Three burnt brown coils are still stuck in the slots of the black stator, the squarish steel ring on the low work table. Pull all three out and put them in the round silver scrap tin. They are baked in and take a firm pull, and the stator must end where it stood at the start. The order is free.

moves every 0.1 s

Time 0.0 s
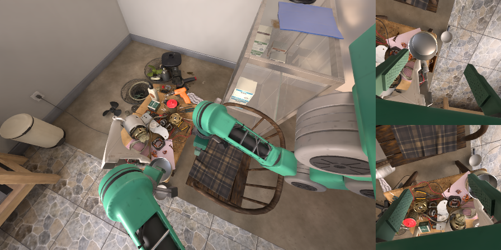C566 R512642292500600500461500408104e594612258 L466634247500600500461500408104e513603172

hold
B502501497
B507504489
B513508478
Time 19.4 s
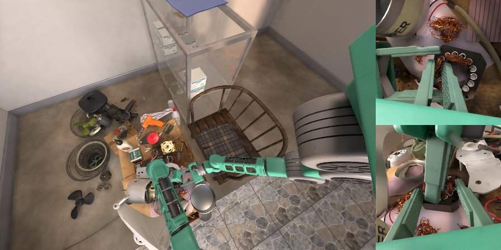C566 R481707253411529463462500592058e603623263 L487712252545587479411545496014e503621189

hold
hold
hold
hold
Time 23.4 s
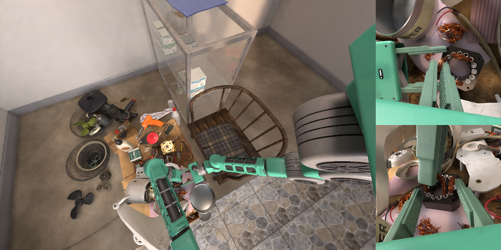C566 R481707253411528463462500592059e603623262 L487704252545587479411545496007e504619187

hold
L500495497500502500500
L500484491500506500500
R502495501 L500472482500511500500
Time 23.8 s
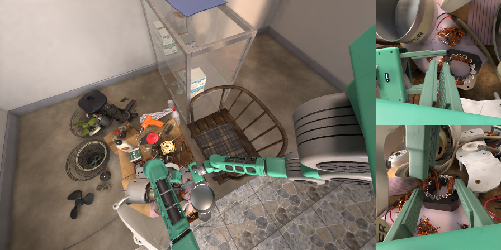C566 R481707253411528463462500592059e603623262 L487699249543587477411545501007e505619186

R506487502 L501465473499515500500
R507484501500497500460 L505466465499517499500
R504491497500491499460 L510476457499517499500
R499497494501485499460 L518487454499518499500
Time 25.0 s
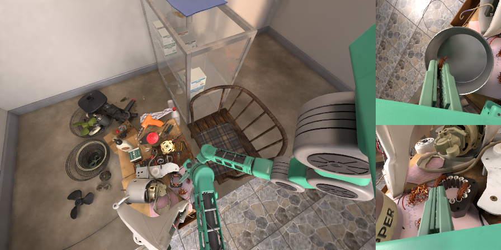C566 R482707248432531434430500571000e590626258 L521690228518587454433545559007e519616165

L511542502500515499500
R499501500 L501543501501514499500
L498537500501512500500
L498527500501509500500
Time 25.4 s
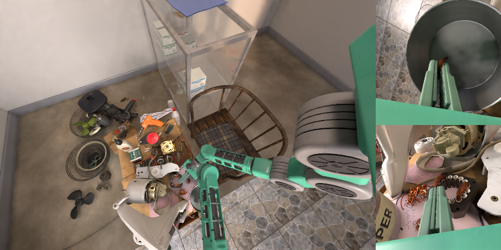C566 R482707248432531434430500571000e590626258 L524708228508587451448546572007e520622169

L500515500
L500506500501501500511
hold
hold
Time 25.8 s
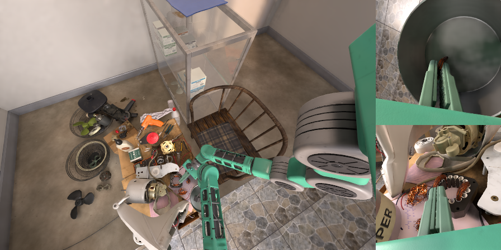C566 R482707248432531434430500571000e590626258 L524710228507587451449545573007e520624170

hold
hold
hold
hold
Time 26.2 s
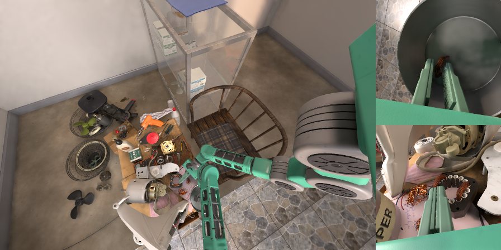C566 R482707248432531434430500571000e590626258 L524710228507587451449545573018e520624170

hold
hold
hold
L499486503500502500500
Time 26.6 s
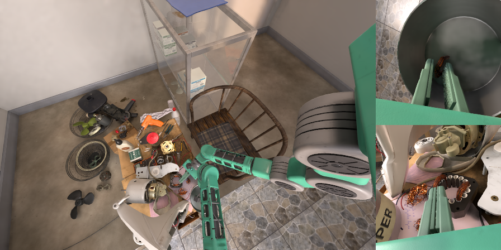C566 R482707248432531434430500571000e590626258 L524710228507587451449545573018e520624170

L498471505500504499500
L493459505501506497500
L484457501500509496500
L467467500500510496500
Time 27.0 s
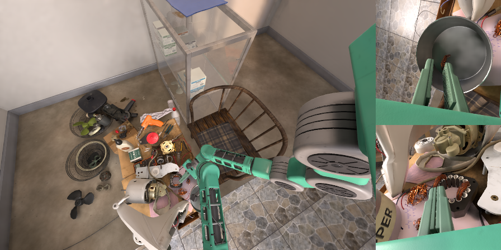C566 R482707248432531434430500571000e589626258 L519693230505587452459546579018e519619168

L452484500500511496500
L444495501499511496500e495499509
L443498505500511496500e493497515
L445500514500511496500e490498524
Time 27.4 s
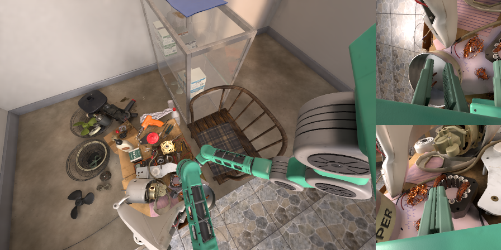C566 R482708248432531434430500571000e589627258 L497691231504587451475548584018e518618171

Re501501499 L448503523500511496500e486504532
L455508531501511497500
L463514535501511497500
R501501501 L478525527501510497500
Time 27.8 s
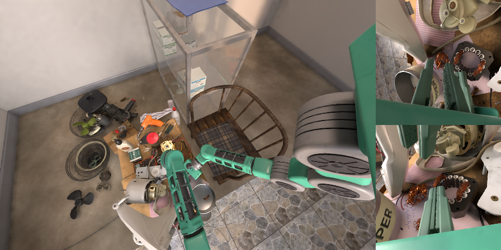C566 R482707248432532434430500572000e590626258 L479695243501587451490549586018e511619185

R501503500499499500500 L491534516501509497500
R502503499 L500536504501507498500
R503504498 L502531498501505499500
R506506497 L502524495
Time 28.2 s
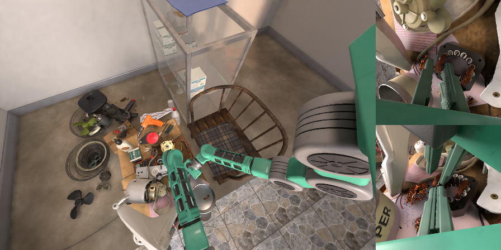C566 R482708248432530433430500571000e589626258 L479708245500587451499549587018e509622192

R507508496 L502517494
R508508496 L502509496
hold
hold
R507509496 L502501499500500500482
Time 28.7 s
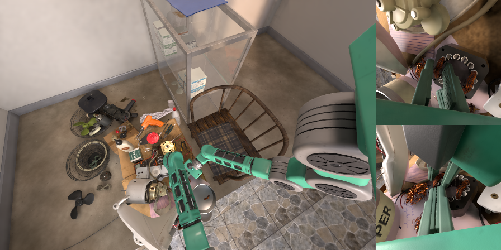C566 R482708248432529433430499571000e589626258 L479711244500587451499549587018e509623191

hold
hold
hold
R507509496
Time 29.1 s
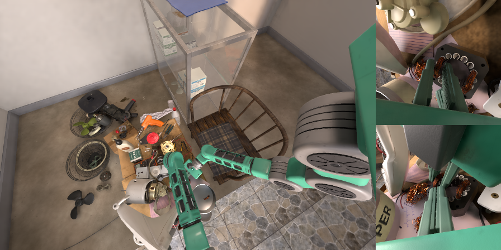C566 R482707248432529433430499571000e589626258 L479712244500588452499548588016e509623191

hold
hold
hold
L502500497
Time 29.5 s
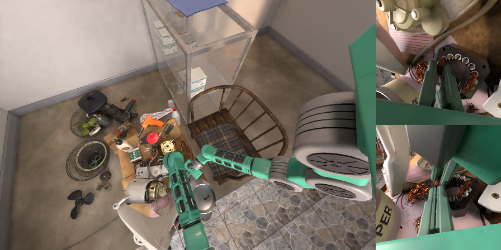C566 R483707248431528433430499571000e589626258 L479711244499588452499548588007e509623191

R500500500501500500500 L501500500500500500500
hold
hold
hold
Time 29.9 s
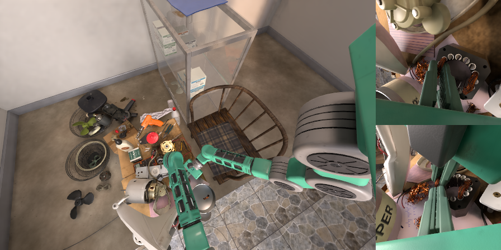C566 R483707248431528433430499571000e589626258 L479711244499588452499548588007e509623191

hold
R501501499501499498500
R503503499501499497500
R504505498
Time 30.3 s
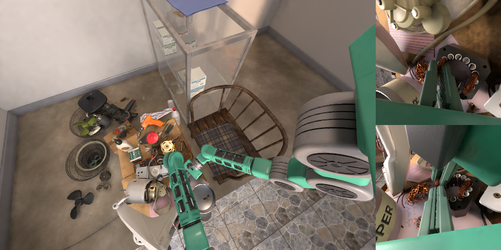C566 R483707248432530433429500571000e589626258 L479711244499588452499548588007e509623191

R506507498500500498500
hold
R506507497
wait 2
L501499500
L501498500500500499500
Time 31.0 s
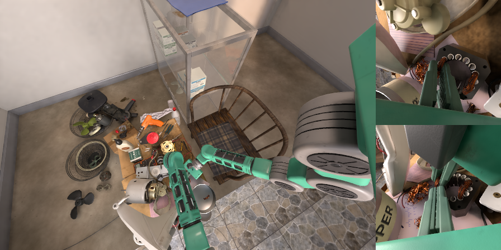C566 R483708248432530433430500571000e589626258 L479711244499588452499548588007e509623191

L501497500
L501496501
L500495501
L500494502
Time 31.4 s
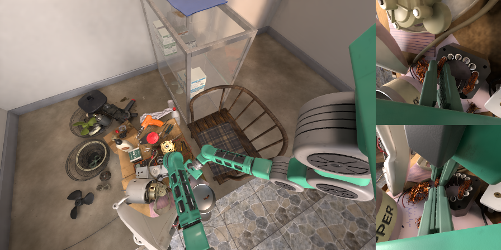C566 R483707248432530433430500571000e589626258 L479711244500588452499548588007e509623190

L499494502
L499493501
L499492501
L500492500
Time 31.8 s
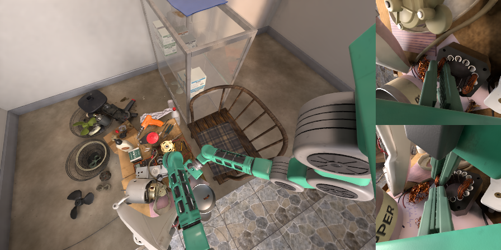C566 R483707248432530433430500571000e589626258 L479709244500588452499548588007e509623190

L500490500
R505508499501500498500 L500486500
L500483500
L500481501
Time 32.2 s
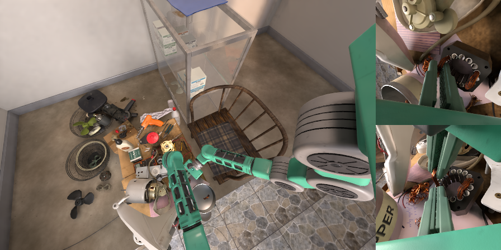C566 R483707248432530433430499571000e589626258 L479706244500588452499548588007e510622189

L501482500
L503485499
L503491498
hold
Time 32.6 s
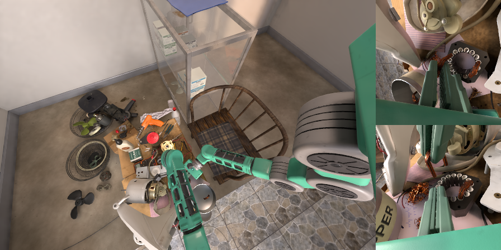C566 R483708248432530433430500571000e589626258 L479698244500588452500548588007e510621187

hold
hold
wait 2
L502501500
L503501500
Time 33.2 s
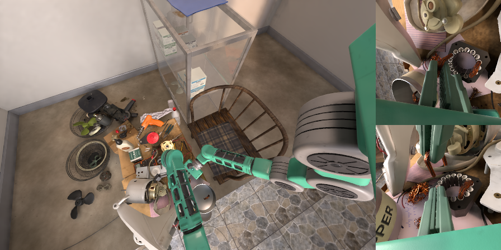C566 R483708248432530433430500571000e589626258 L479699243500588452499548588007e510621188

hold
hold
hold
L506489496500501500500
L512477491500503500500
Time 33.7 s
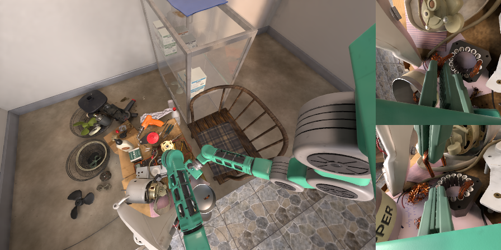C566 R483708248432530433430500571000e590626258 L480697243500588452500548588007e511621186

L522471484500504500500
L531474478499504500500
Re501501500 L539483473499505500500e514487467
Re501502500 L544493472499505499500e512484467
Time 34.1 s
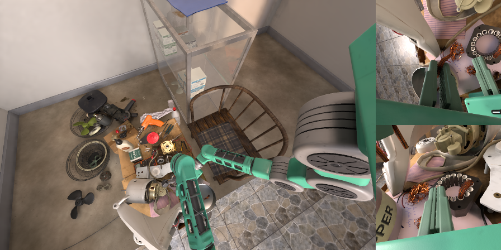C566 R483708248432530433430500571000e589627258 L491687235496588453505547588007e517618174

L546499470499505499500
L544502471499505499500
L539513474499505499500
L532525479499505499500
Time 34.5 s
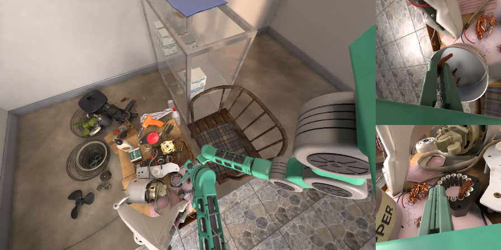C566 R483708248432530433430500571000e590627258 L508689223492588453512548587007e520615161

L519538487499504500500
L508543496500504500500
L502540500501504499500
L501533500501504499500
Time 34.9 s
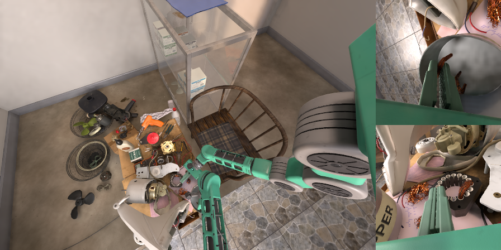C566 R483708248432530433430500571000e590627258 L513705220490587452517549585007e520620160

L501521500501502500500
L501509500501501500511
L502502500
L502501499500500500500
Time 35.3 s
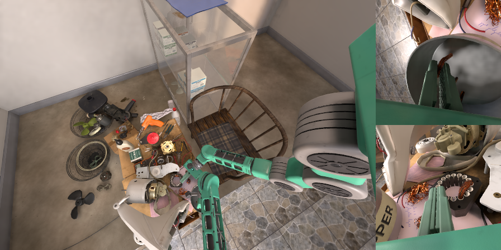C566 R483708248432530433430500571000e590627258 L512711220489588453519548585007e520622161

hold
L501500500
hold
hold
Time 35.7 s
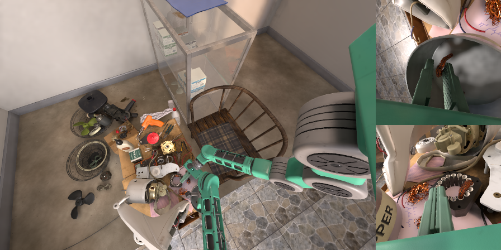C566 R483708248432530433430500571000e590627258 L512711220489588453519548585018e520622161

hold
hold
hold
hold
